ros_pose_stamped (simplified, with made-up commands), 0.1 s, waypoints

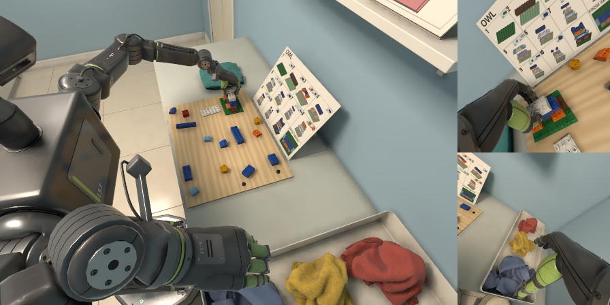R 370 -261 414, 0 0 -100, 100 0 0, 96, tips 15 -12 123, 21 106 124, 4 106 125, -13 107 122, -28 104 102. L 512 546 83, 1 -2 -100, -99 -12 -1, 26, tips 15 -27 124, 23 -68 125, 6 -68 125, -10 -43 56, -22 -42 51. Base. Camera 377 -349 820, 7 59 -80, 99 -16 -3
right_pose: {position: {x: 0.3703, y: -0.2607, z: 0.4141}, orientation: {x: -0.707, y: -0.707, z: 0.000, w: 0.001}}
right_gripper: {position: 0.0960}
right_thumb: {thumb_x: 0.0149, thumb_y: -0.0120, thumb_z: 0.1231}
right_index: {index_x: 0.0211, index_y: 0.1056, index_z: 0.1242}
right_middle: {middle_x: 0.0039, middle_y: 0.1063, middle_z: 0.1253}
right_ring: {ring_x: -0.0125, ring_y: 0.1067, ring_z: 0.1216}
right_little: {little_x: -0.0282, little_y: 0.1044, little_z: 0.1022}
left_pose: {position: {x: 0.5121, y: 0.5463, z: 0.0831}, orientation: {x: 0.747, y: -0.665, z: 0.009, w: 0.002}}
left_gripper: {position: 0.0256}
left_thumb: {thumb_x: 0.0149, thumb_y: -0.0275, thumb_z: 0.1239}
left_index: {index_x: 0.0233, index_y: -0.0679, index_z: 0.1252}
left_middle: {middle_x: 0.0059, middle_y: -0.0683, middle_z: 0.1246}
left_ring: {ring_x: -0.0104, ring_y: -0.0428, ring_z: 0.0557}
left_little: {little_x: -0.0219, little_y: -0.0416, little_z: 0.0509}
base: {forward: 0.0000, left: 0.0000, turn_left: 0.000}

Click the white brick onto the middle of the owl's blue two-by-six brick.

right_pose: {position: {x: 0.3695, y: -0.2613, z: 0.4142}, orientation: {x: -0.707, y: -0.707, z: -0.001, w: 0.001}}
left_pose: {position: {x: 0.5123, y: 0.5458, z: 0.0798}, orientation: {x: 0.747, y: -0.665, z: 0.002, w: 0.002}}
left_gripper: {position: 0.0113}
left_thumb: {thumb_x: 0.0189, thumb_y: -0.0576, thumb_z: 0.1121}
left_index: {index_x: 0.0216, index_y: -0.0518, index_z: 0.1202}
left_middle: {middle_x: 0.0051, middle_y: -0.0543, middle_z: 0.1188}
left_ring: {ring_x: -0.0102, ring_y: -0.0423, ring_z: 0.0558}
left_little: {little_x: -0.0213, little_y: -0.0411, little_z: 0.0518}
base: {forward: 0.0002, left: -0.0006, turn_left: -0.001}
